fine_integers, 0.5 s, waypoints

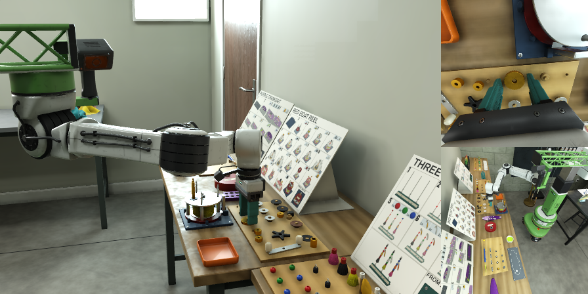R 846 -34 30, 0 0 -100, 3 100 0, 52. Base. Camera 372 -1070 564, 34 90 -27, 94 -35 -1
84647,-3357,3013,439,31400,56,5169,0,0,0

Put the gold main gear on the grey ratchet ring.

84632,-3325,2220,441,31386,50,1168,-5,0,1
